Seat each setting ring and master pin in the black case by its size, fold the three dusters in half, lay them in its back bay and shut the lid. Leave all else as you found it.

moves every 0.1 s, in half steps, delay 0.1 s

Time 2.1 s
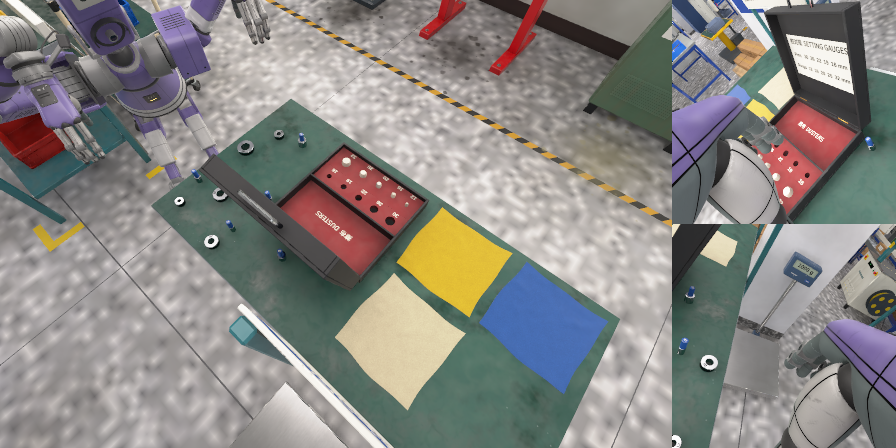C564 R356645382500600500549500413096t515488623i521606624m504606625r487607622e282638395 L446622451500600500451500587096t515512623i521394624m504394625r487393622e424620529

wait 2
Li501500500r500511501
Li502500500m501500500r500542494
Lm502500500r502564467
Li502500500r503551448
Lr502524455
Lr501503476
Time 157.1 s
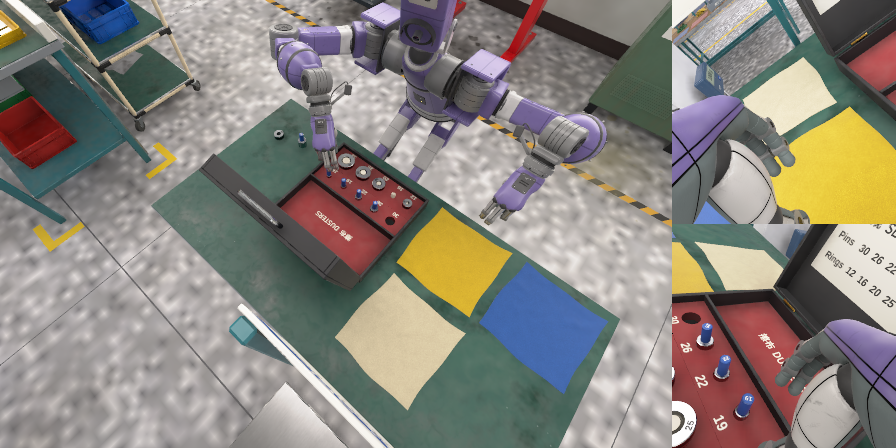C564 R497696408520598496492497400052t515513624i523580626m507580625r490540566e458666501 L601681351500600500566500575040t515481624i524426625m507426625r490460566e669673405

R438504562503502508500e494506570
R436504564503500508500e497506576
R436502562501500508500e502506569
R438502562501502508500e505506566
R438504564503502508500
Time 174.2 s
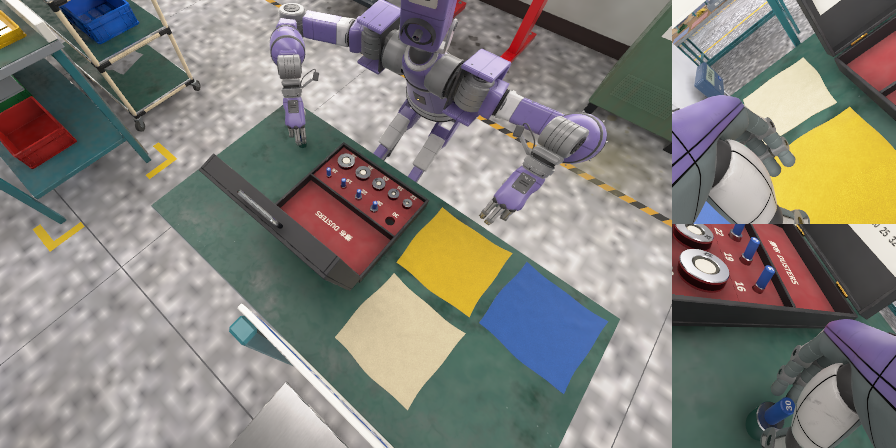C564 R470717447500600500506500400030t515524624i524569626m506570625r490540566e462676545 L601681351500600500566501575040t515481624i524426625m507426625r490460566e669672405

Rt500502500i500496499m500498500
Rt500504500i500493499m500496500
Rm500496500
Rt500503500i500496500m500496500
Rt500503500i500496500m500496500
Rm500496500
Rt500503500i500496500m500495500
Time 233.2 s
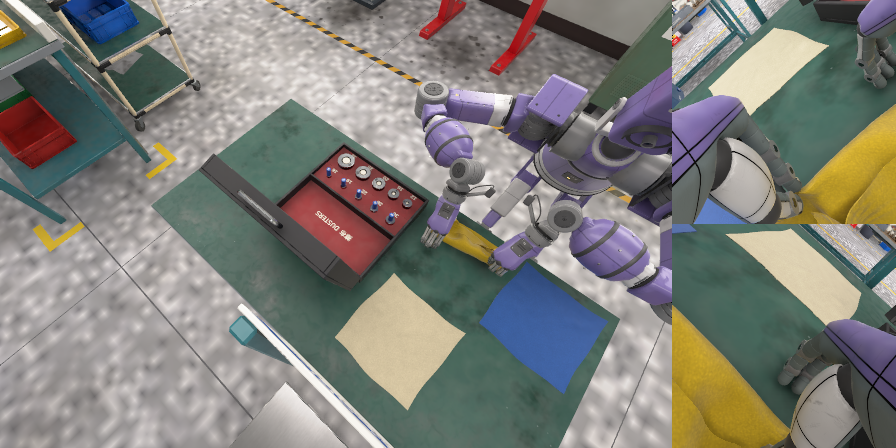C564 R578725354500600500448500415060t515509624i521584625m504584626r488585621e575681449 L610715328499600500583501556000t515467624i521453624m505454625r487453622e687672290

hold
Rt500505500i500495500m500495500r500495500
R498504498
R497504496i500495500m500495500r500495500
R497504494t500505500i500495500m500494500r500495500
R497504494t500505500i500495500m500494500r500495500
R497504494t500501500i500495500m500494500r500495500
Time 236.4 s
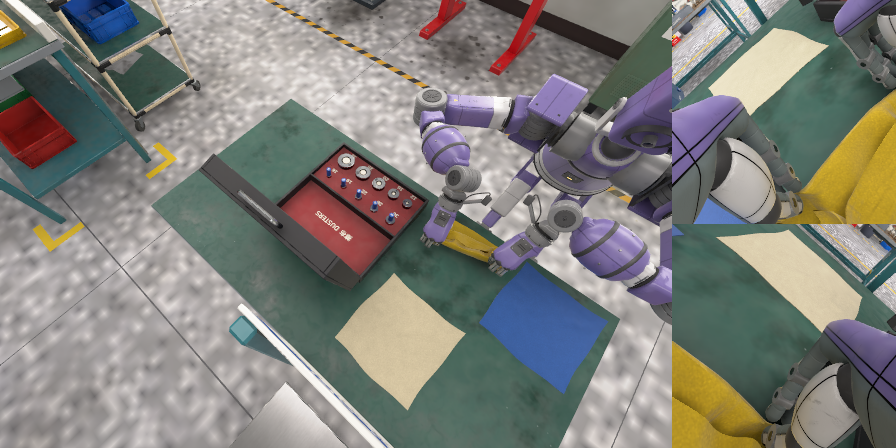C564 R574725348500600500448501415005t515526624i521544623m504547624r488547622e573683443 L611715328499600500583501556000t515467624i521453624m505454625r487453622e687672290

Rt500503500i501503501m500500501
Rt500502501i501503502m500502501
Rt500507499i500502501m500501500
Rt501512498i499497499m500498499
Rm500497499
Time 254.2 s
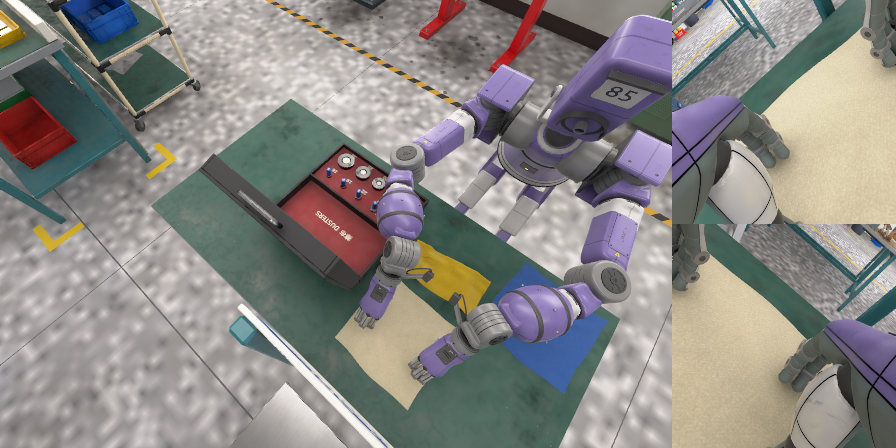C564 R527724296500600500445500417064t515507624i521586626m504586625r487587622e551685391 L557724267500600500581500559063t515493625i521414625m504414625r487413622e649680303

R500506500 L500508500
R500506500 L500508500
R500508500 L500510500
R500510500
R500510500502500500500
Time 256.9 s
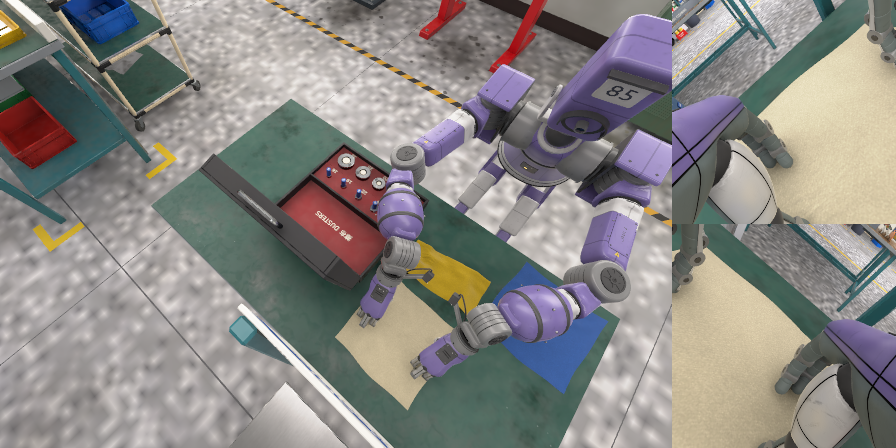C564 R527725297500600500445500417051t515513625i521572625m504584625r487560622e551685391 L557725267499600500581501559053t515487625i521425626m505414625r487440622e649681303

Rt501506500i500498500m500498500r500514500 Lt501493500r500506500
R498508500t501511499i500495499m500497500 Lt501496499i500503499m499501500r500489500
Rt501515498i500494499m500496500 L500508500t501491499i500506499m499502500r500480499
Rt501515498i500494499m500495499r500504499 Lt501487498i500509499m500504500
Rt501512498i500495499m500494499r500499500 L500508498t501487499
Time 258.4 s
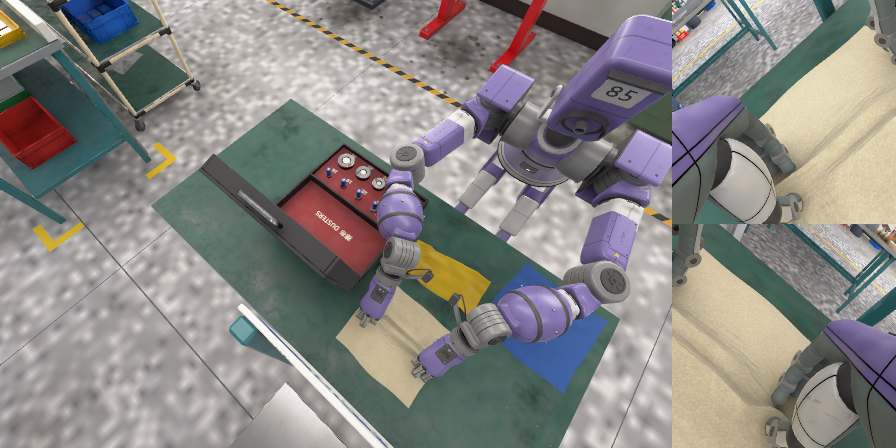C564 R527725296499600499445499417021t516533622i521559624m504578625r487565622e551686391 L557725267498600500581501559022t516466622i521434625m504425625r487433621e649681303

Rt500502500
R503508504t500502500i500498500m500492500r500498500 Li500508498m500501500r500502500
Lt500498499m500502500
Rm500492499 Li500508498r500502500
R500510502t500502500i500498500m500492499r500498500 Lm500502500
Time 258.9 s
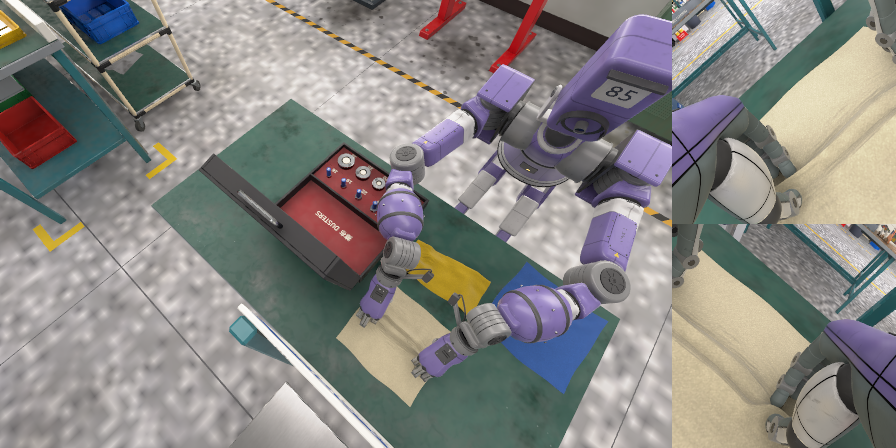C564 R527725296499600499445499417015t516536622i521556624m504576626r487563622e551686391 L557725267499600500581501559014t516462621i521438625m504428624r487437621e649681303

Rm500492499 Lt500499500
Rr500498500 Li499507499
Rt500502499i500498499m500492499 Lr500501500
R501508504r500498500 Li499507498m500501500
Lt500499500i500508498m500502500r500502500
hold
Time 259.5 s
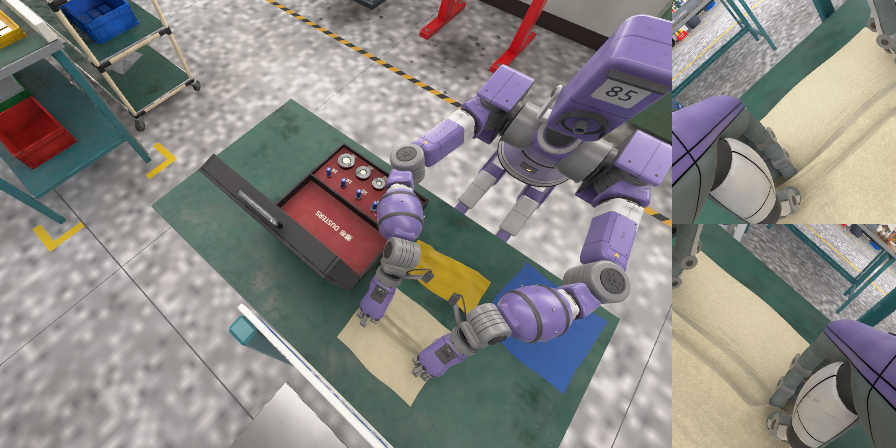C564 R527725296499600499445499417010t517538622i521554623m504573625r487560622e551686391 L557725267498600500581501559012t516461621i521439625m504430624r487438621e649681303

R500500500500500500500 L500500500500500500500t499504503i500499500m500502501r500504500
Lm500503501r500504500
Lt499503502r500504500
Rt499502500i500499500m500498500 Lt499498501m500504501r500504500
Lt499497500i500499500m500504500r500504500
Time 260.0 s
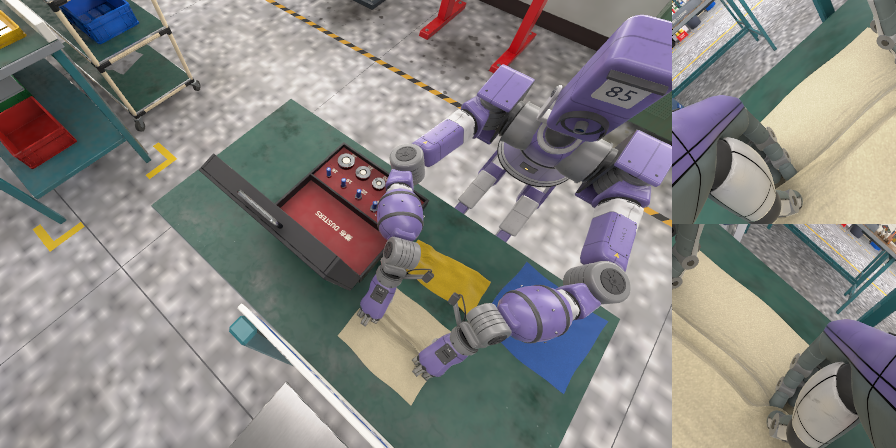C564 R527725296499600499445499417007t517538621i521554623m504568624r487559622e551686391 L557725267498600500581501559012t516464624i521439625m504434625r487443621e649681303

Rt500504499i500497500m500497500r500499500 Lt499497500m500505500r500504500
R500502500t500508498i500495499m500496499r500498500 L500504500t500496500m500506500r500504500
R500504500t501509497i499494498m500496499 L500504500t500496500i500499500m500505500r500504500
R500506500i499494498r500498500 L500506500t500496500m500506499r500505500
Rt501510497i499493498m500497500 L500508500t500495500m500501499r500504500
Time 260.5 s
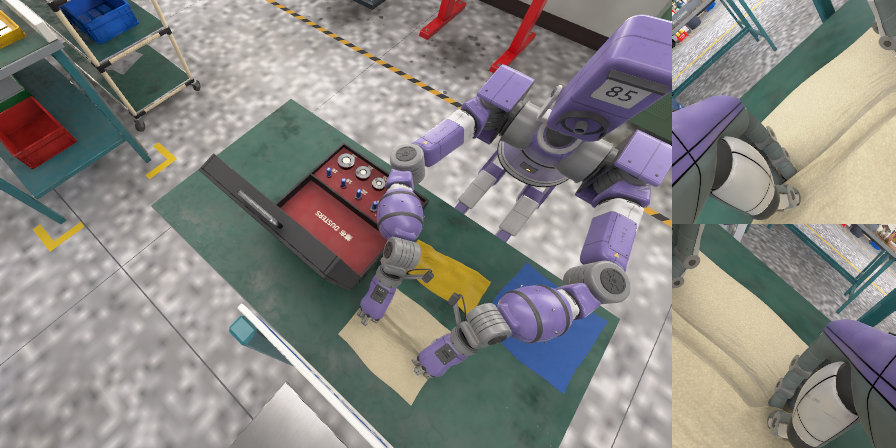C564 R527725296499600499445499417005t516539622i521553624m504565624r487557622e551686391 L557725267498600500581502559006t515459624i521438625m504438626r487449621e649681303

R498506500 Li500499500
Rr500499500 Lt500496500
Rt501511496i500492497m500496499r500498500 Lt500498499m500501500r500491500
Lt501493497i500504499m500503499
Lt502487494i500508498m500505499
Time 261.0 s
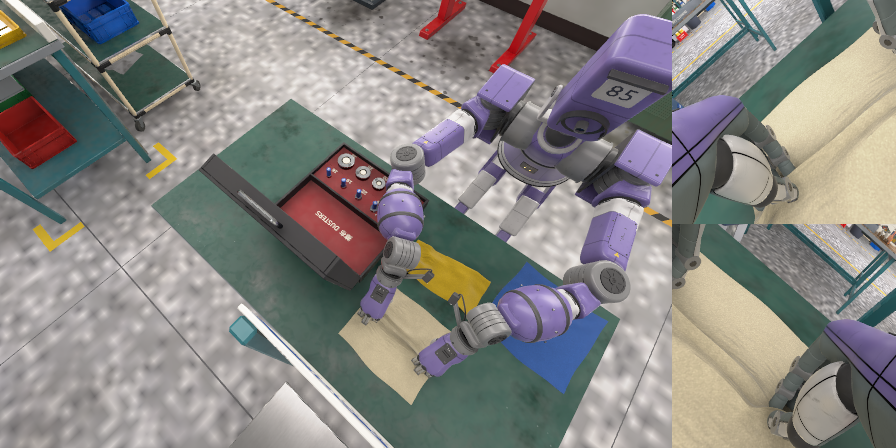C564 R527725296499600499445498417004t516539622i520553625m504563625r487555622e551686391 L557725267498600500581501559002t515455625i521437625m504440625r487451621e649681303

Lt502485493i500509497m500505498
Ri499491497
hold
Rt501512496r500499500 Li499507498
Rm500497499
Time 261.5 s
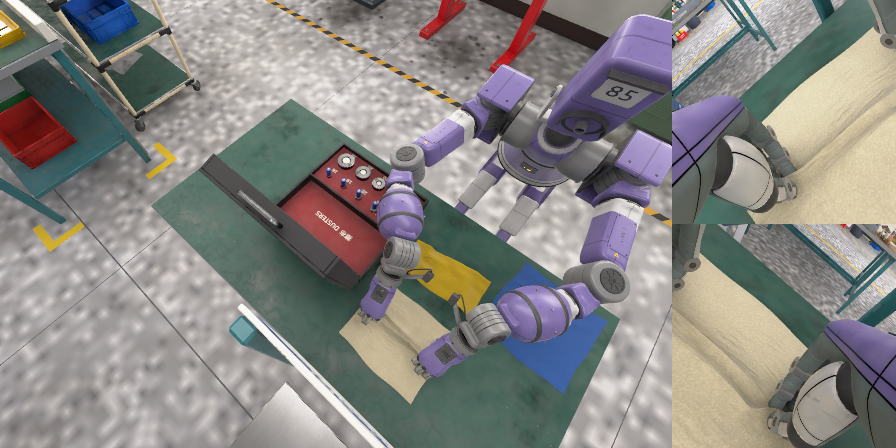C564 R527725296499600499445498417003t516539623i521553625m504562624r487554622e551686391 L557725267498600500581502559000t515454623i521439624m504441624r487443622e649681303

R498508500
hold
hold
R498500500i500491496 L500498498
R498492500 L500490498
R498482500502500500500t501513496r500499500 L500480500500500498500
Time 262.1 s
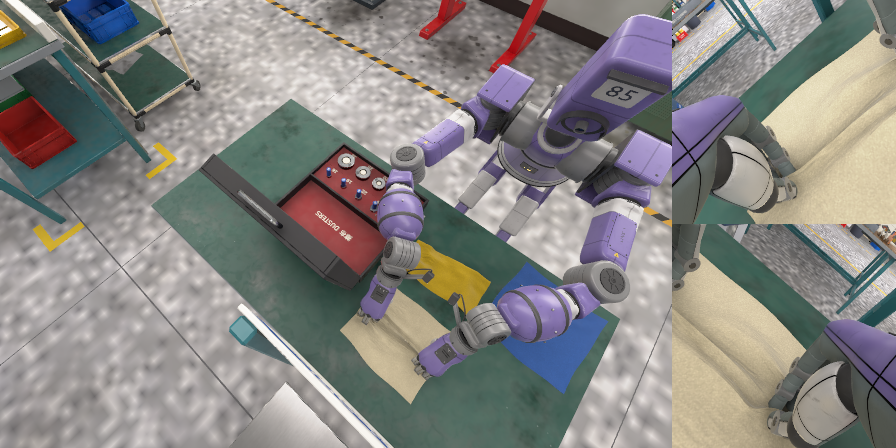C564 R527725296499600499445499417002t516539623i521553625m504561624r487553622e551686391 L557725267498600500581501559000t515454623i521439624m504441624r487443622e649681303

R500472500 L500472500
R500466498i499490497 L500466500
R498464498500502500500m500498500 L500462498
R498464498t501512495i498489496r500499500 L498464498
R497462496498500500500i498488496m500498500 L498462498498498500500
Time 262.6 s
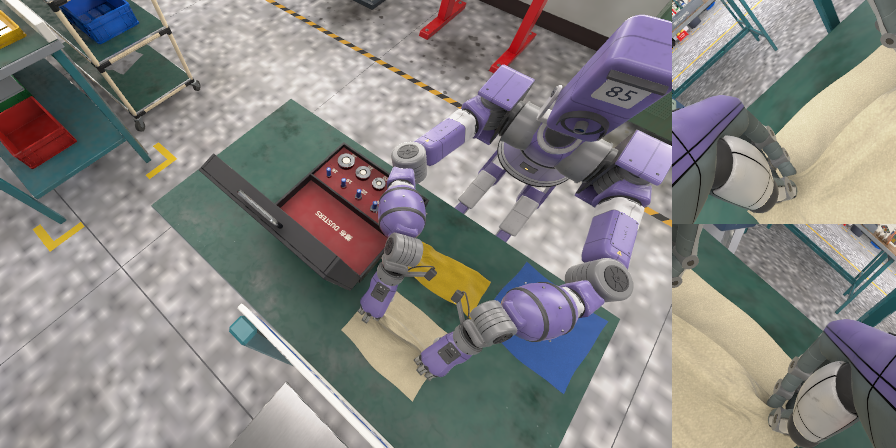C564 R527717296500600500445500417000t515541623i522553626m504559623r487552622e552682390 L557717267499600500581501559000t515453623i521439624m504441624r487443621e648677303

R497462496496498503500r500498500 L498462498498498502500
R497464496 L500464498498500502500
R495464497498500502500t502513495i499488495m500499500 L499464496498500502500
R495462495496500503500 L497462496496498503500
R493464495496498503500 L497464496497498505500
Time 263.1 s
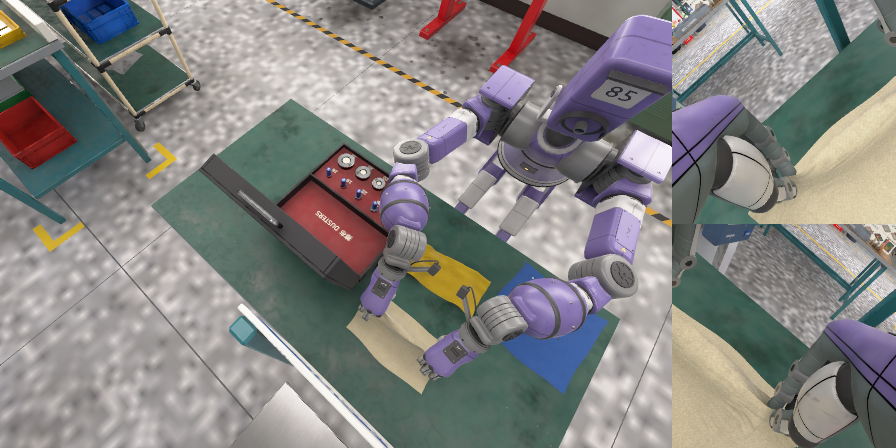C564 R526707295498600498445497417000t514541623i521552626m504557624r487550622e552677388 L556707266498600498580503560000t515453623i521439624m504441624r487443621e648673303

R493464493496498503500 L495462495497500505500
R492466491494500503500 L495464493497500505500
R490464492494500503500 L495464493497498505500
R490466490494498503500 L494466491497498505500
R490468488494498503500 L492466489497500505500
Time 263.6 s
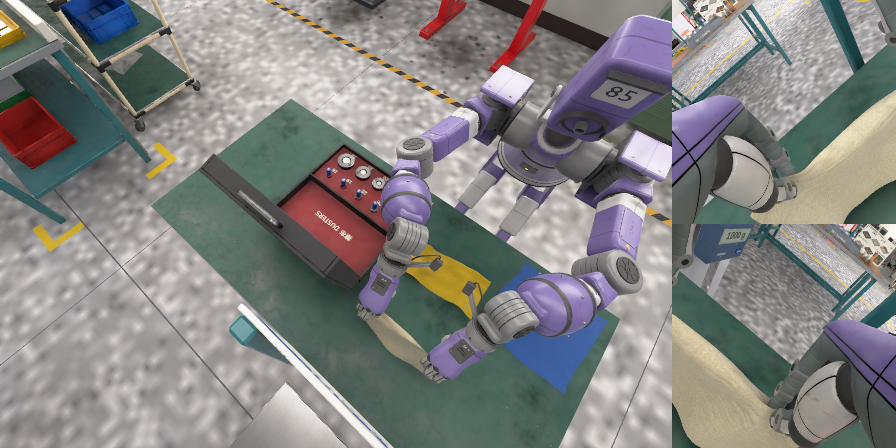C564 R524697293496600493446492416000t514541623i521552626m504557624r487550622e554672387 L555697264494600495579508560000t515453623i521439624m504441624r487443621e647668304

R490472490495500505500 L492470491497500505500e495480507
R492476491496500503500 L495476493497498505500
R493482493496498503500 L497482494496498503500
R495486495 L495486497
L497492496498500502500
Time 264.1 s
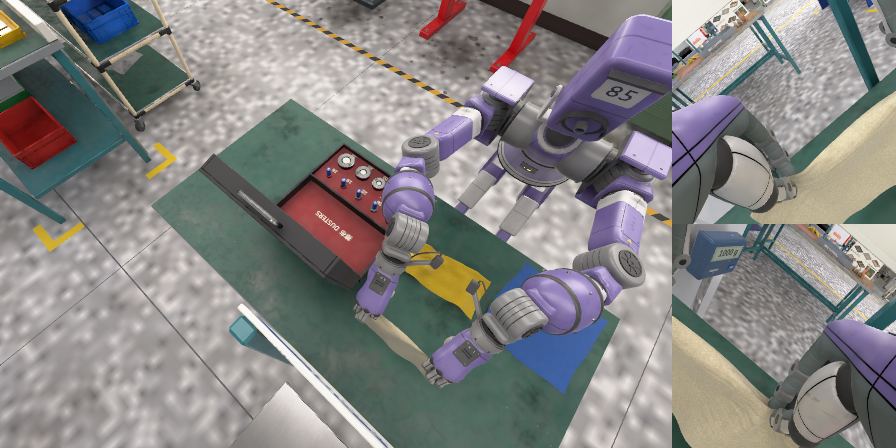C564 R521690290493599489447487416000t514541623i521552626m504557624r487550622e556668384 L553690262490599492578513561000t515453623i521439624m504441624r487443621e645664306

hold
R500500500
hold
hold
hold
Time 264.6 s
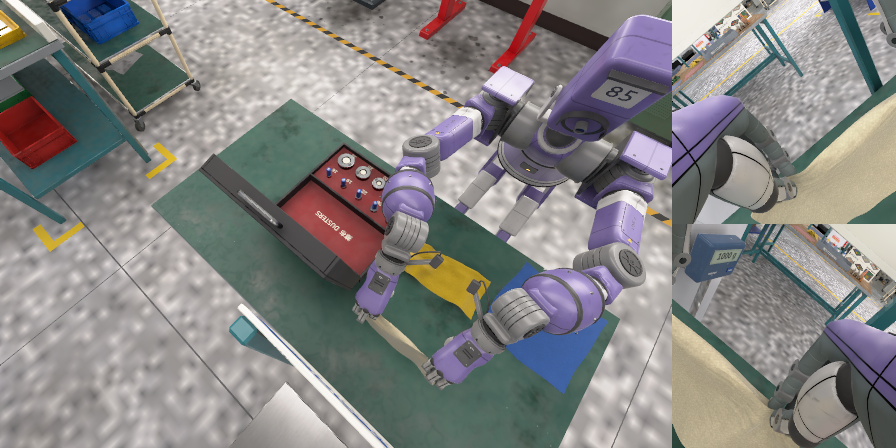C564 R521689290493599489448487416000t514541623i521552626m504557624r487550622e556668384 L553689262489599491578514561000t515453623i521439624m504441624r487443621e645664306

L500500500
hold
hold
hold
hold
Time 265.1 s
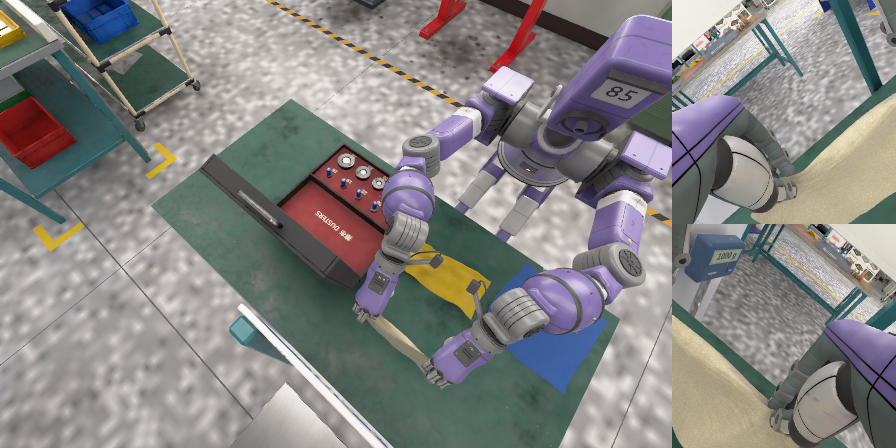C564 R521689290493599489448487416000t514541623i521552626m504557624r487550622e556668384 L553689262489599491578514561000t515453623i521439624m504441624r487443621e645664306

hold
hold
hold
hold
hold
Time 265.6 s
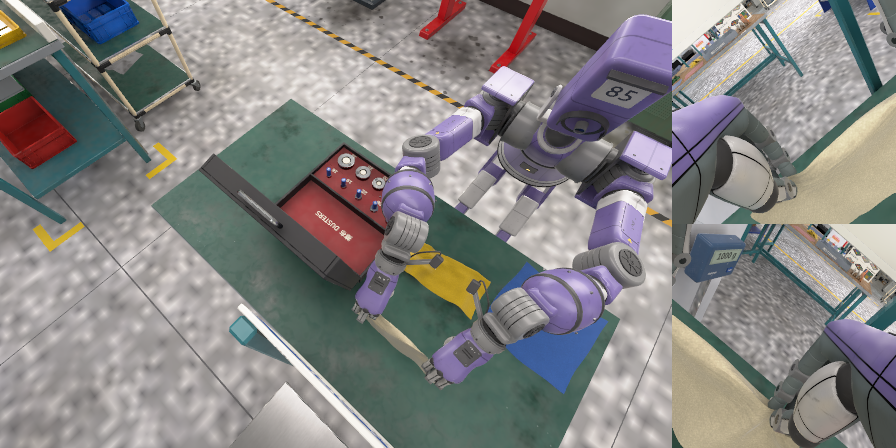C564 R521689290493599489448487416000t514541623i521552626m504557624r487550622e556668384 L553689262489599491578514561000t515453623i521439624m504441624r487443621e645664306

hold
R505506505 L505506505
R510514510498500500500e479510522 L510514510
R513520518 L515522516
R518524523498500500500 L518526521498500502500
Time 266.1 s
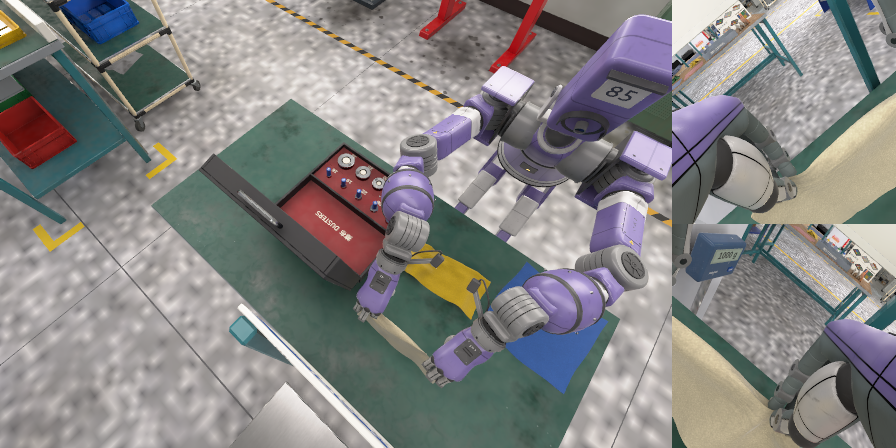C564 R522690291492599488448486416000t514541623i521552626m504557624r487550622e554669386 L554690263489599491578514561000t515453623i521439624m504441624r487443621e647665304

R521530525496500503500 L523530525
R523530526494500503500 L525530526497500505500
R524532530494500503500 L525532528497500505500
R526532530494500503500 L526532530497500505500e548518482
R525534528494500503500 L526534530495500507500
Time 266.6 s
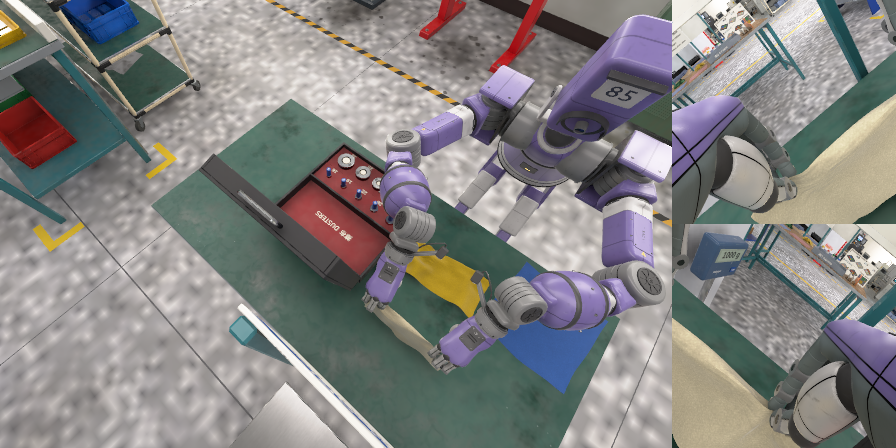C564 R528699298489598484448480417000t514541623i521552626m504557624r487550622e545679400 L560699270485598488577519560000t515453623i521439624m504441624r487443621e661672297

R525532528492500503500 L525534528495500507500
R525534528492500503500 L527534528495500507500
R525534528492500503500 L525532528495500507500
R523532528493500505500 L525534528495500507500
R524534530491500506500e491522540 L525534528495500507500
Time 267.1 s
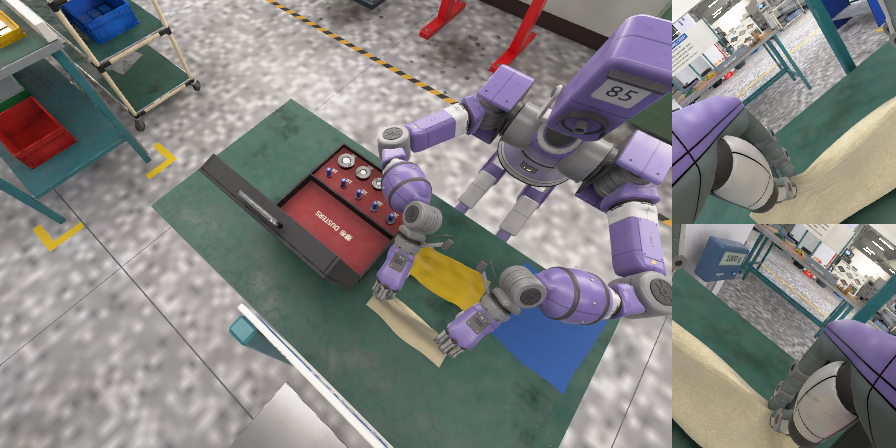C564 R535708306485596477449472419000t514541623i520552626m504557624r487550622e542687411 L567708278478596483576528559000t515453623i521439624m504441624r487443621e672679294

R525534528491500506500 L525534528493500507500
R526534530493500505500 L525534528493500507500
R525534528493500505500 L527534528495502507500
R525532526490500504500 L525532528495502507500e530520499
R523528525492500503500 L523528525495500507500e524516500
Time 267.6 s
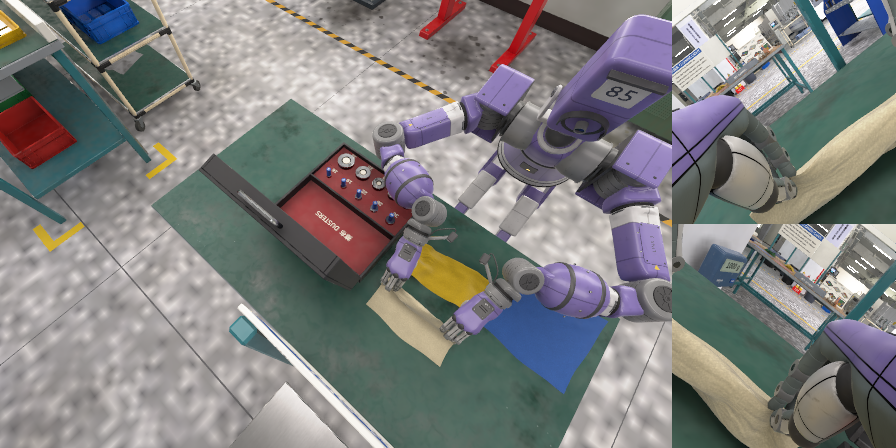C564 R541716313480593470450464421000t514541623i520552626m504556624r487550622e541693419 L573716285472593478574536557000t515453623i521439624m504441624r487443621e679685293

R518522521494500503500 L518524521495500507500
R513518516496500503500 L513518516497500505500
R510514510496500503500 L510512510498500502500
R505508505 L505506507
R500502502
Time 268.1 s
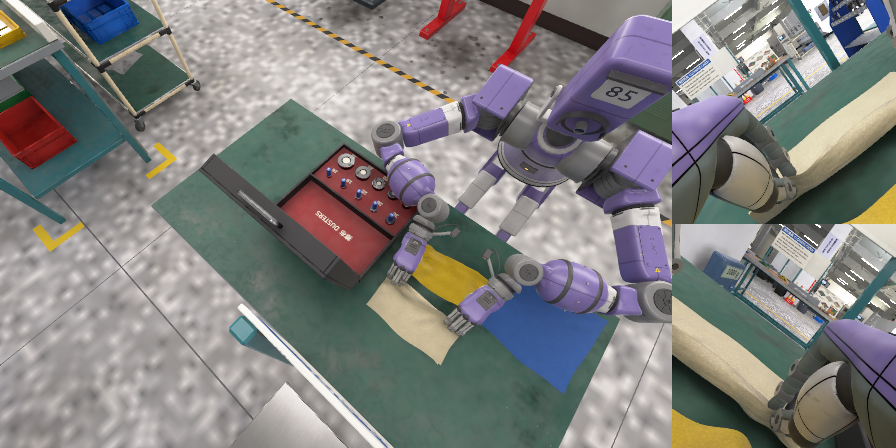C564 R546722318477591464451458424000t514541623i520552626m504556624r487550622e541698425 L578722290467591474572542556000t515453623i521439624m504441624r487443621e684690294

hold
hold
R500500500 Li500507498m500503499
Rt502506498i500495498m500503501r500505500 Lt501495497i500503499m500500499r500497500
Rt501493501i501509500m500509501r500512500 Lt500511500i500496500m500493500r500490500
Rt501483502i500519501m500513502r500516500 Lt500522501i500491501m500489501
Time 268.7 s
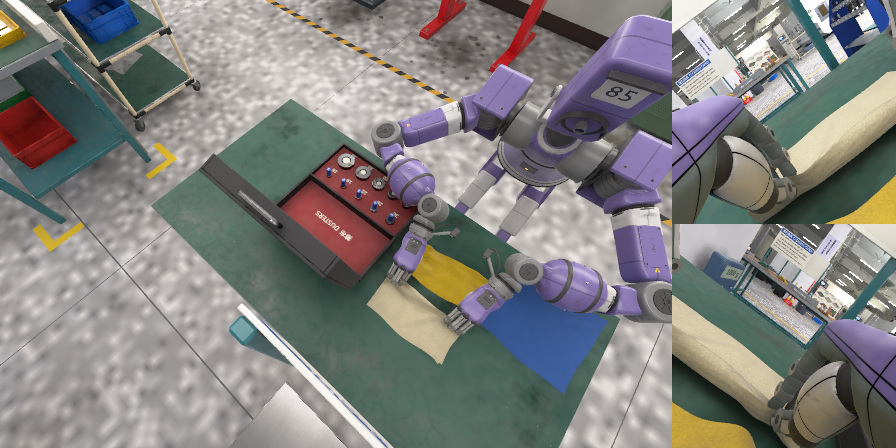C564 R545722318477591464451458424000t514541623i521553626m504558624r487553622e541698425 L578722290467591474572542556000t515454623i521439624m504441624r487442621e684690294

Rt501481502i500517499r500511500 Lt500523502i500490501m500490501r500490500
Rt500487501r500510500 Lt500515501i500494501r500493500
Rt500495500i500503499m500502500 Lr500496500
hold
hold
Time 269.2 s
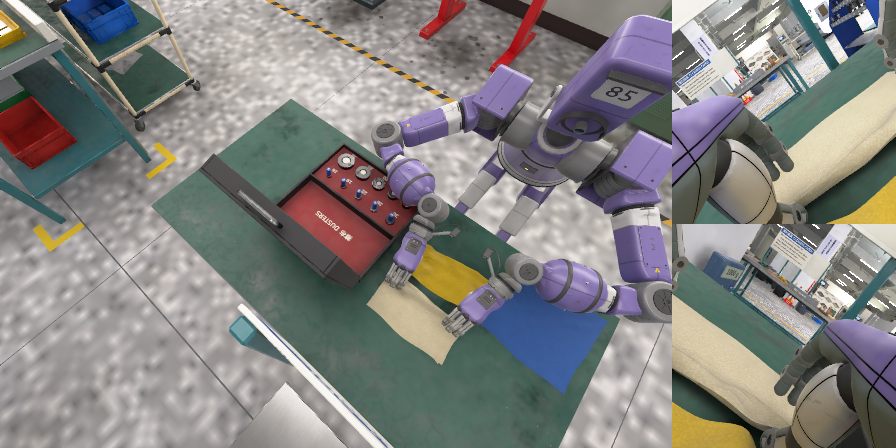C564 R545722318477591464451458424032t515523625i521571625m504570626r487570622e541698425 L578722290467591474572542556032t515476624i521429625m504430625r487429622e684690294

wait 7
R500498502 L500498500
R503486506502500500500 L505486503
R507470507506498497500 L509472507502500498500
R518456509507498495500 L516456507505500493500
R528450507509500494500e494462479 L526450508507500491500
R545450500513500494500 L542450499508500488500
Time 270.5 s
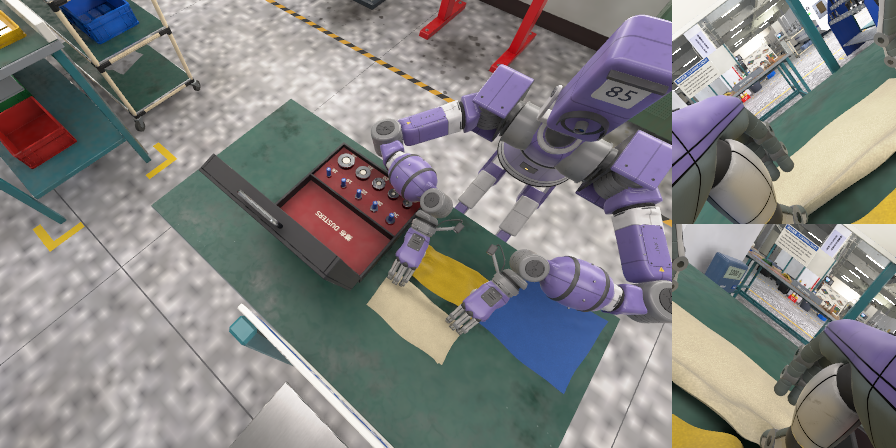C564 R547716320480592467451461422032t515523624i521570625m504570625r487571622e540695424 L580716292469592476573539556032t515477624i521429626m504430625r487429622e685687293

R559456492515500491500 L559456490510500488500e548458496
R568462484515500491500 L566462484510500488500
R570466484513500492500 L568466482510500488500
R572472483511500492500 L570472482508500488500
R574480483511500494500 L572482481508500488500
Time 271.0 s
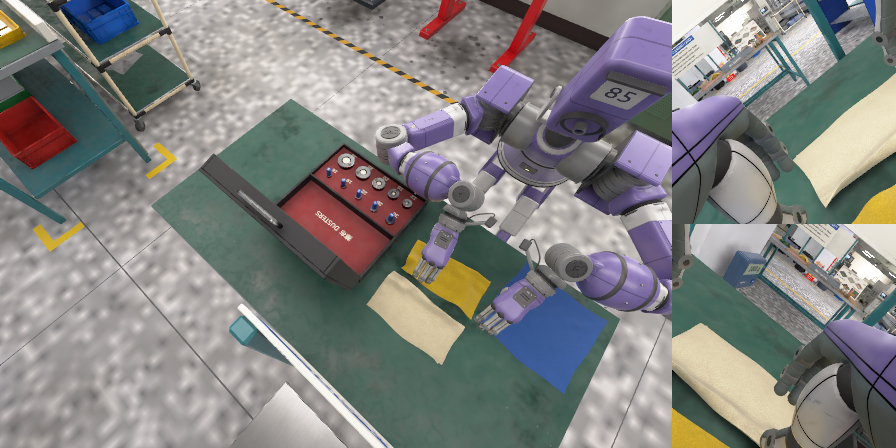C564 R564705318487597478449474418032t515523625i521570625m504570625r487571622e542686409 L596704289479596484576526559032t515477624i521429626m504430625r487429622e697677293

R578488482511500494500e531478432 L574488481508500490500
R578494480509502494500e533480435 L576494481507500491500
R578500480507502495500e538488437 L576500481505502491500
R578506482507500495500e540494440 L574506481505502493500
R580508482507500495500e543488442 L578508480507500493500
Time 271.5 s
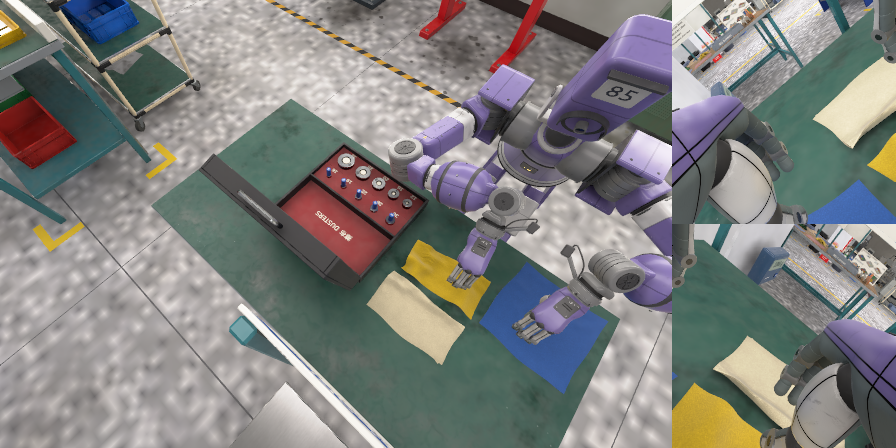C564 R587702313493599488447486417032t515523625i521570625m504570625r487571622e553681388 L618702284488599491579515560032t515477624i521429626m504430625r487429622e719674299

R578506482508502497500e540468448 L578508480507500493500
R576506483508502497500e540452452 L574508481505502493500
R578506480507500495500e543450456 L574506481505502493500
R578508482507500495500e548448459 L576506481505500493500
R578506482507502495500e550450463 L576506481505500493500
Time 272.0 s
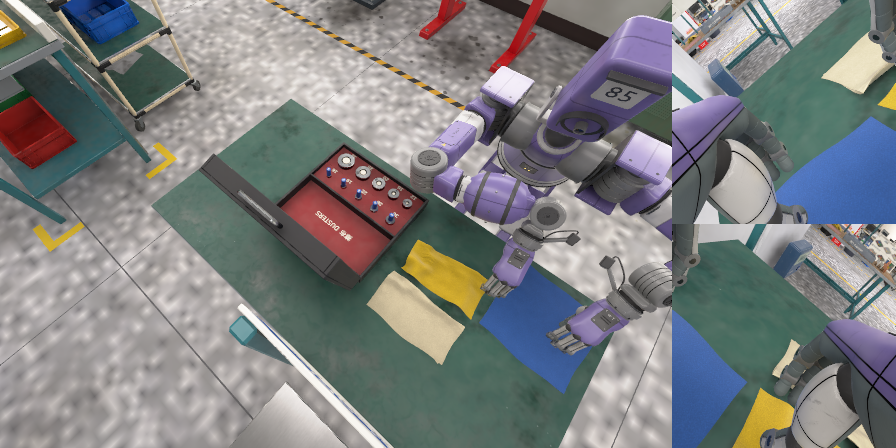C564 R609704308497600495446494416032t515523625i521570625m504570625r487571622e566670374 L640704279494600496580507560032t515477624i521429626m504430625r487429622e736674309

R566506484505502495500e547458469 L566506484505502493500
R554506486503500495500e543462476 L554506486505502493500
R543504491504500497500e534466484 L543504489
R531500493e527470489 L531502491502500498500
R518502497e515482495 L515502495
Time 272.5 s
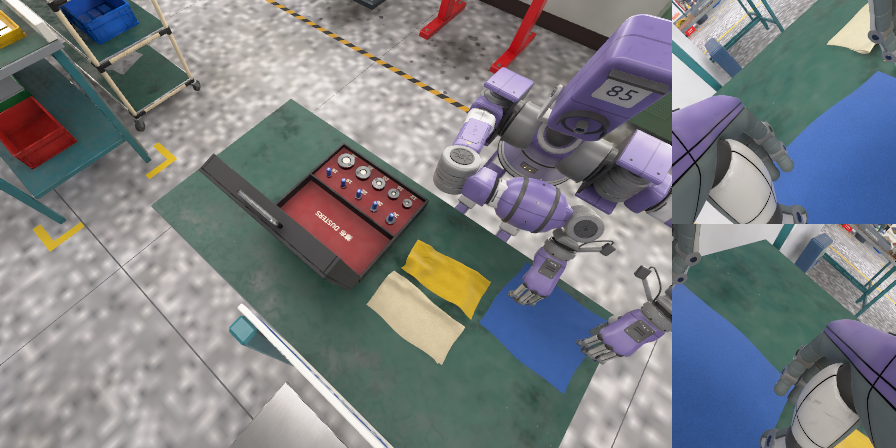C564 R624705305499600500445499417032t515523625i521570625m504570625r487571622e575661369 L654705276499600499581501559032t515477624i521429626m504430625r487429622e743673315

R504500499
hold
hold
R500506500t500498500i500502500m500502500r500502500 L500506500t500503500i500497500m500497500r500497500
R500516500t500492500i500508500m500508500r500508500 L502514500t500509500i500492500m500491500r500491500
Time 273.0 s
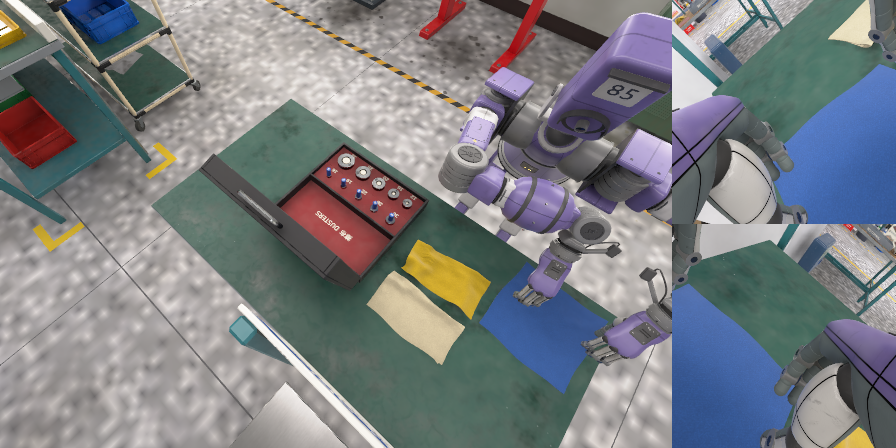C564 R626706305500600500445500417032t515523624i521570625m504570625r487571622e577659368 L656706275500600500581501559032t515477624i521429626m504430625r487429622e744673316

R502524500t500487500i500513500m500513500r500513500 L502524500t500514500i500487500m500486500r500486500
R502530500t500487500i500513500m500514500r500513500 L500530500t500513500i500487500m500487500r500487500
R502534500t500491500 L500534500i500492500
R502536500r500504500 L500536500
R504538499502500498500m500501500 L502538500
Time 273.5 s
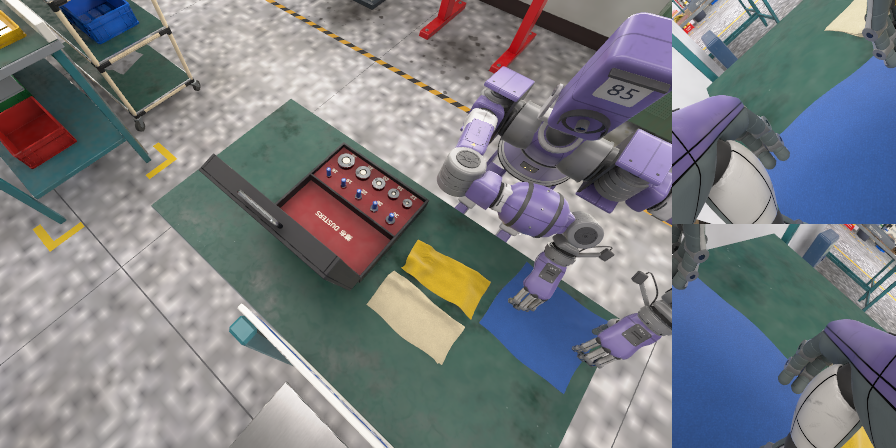C564 R626712305500600500445500417061t515509625i521585625m504585626r487585622e577663368 L657712275500600500581500559062t515491624i521415626m504414625r487414622e745673317

R502538502 L502540500502500498500
R502534502500500500500e500512498 L502534500
R502528500 L500528500
R502520500 L502520500
R500514500e500522498 L500514500
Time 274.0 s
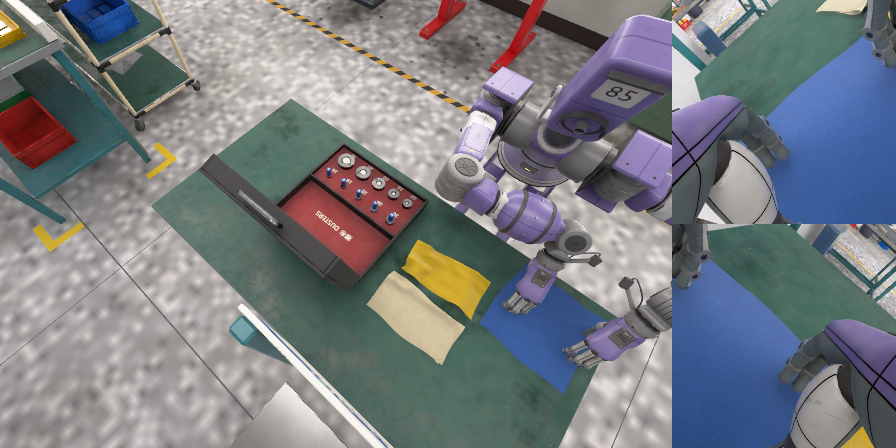C564 R627722305500600501445501417064t515507625i521586625m504586626r487587622e577668367 L657722275501600500581499559064t515493624i521414626m504414625r487413622e746674318

L500508500
R500504500
R500500500
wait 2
R500502500 L500504500
R500504500 L500506500
